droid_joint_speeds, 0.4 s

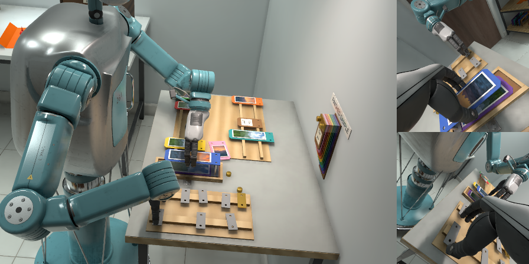R joints -8 57 19 125 99 -91 -64, 302 -321 43, 0 2 -100, -1 100 2, 65, tips 15 6 124, 21 87 125, 4 87 125. L joints 56 4 -59 106 56 -84 -11, 371 -105 60, 1 0 -100, -1 100 0, 55, tips 15 -12 125, 21 -82 125, 4 -82 125. Torso joints 272. Base. Camera 390 -1080 808, 0 83 -56, 100 5 7

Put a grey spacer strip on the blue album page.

[0.00, 0.00, 0.00, 0.00, 0.00, 0.00, 0.00, 0.32, 0.000, 0.000, 0.000, 0.000, 0.000, 0.000, 0.000, 0.000, 0.000, -0.01, 0.01, -0.01, 0.00, -0.01, 0.01, -0.01, 0.58, 0.000, 0.000, 0.000, 0.000, 0.000, 0.000, 0.000, 0.000, 0.000, 0.000, 0.000, 0.000, 0.000]
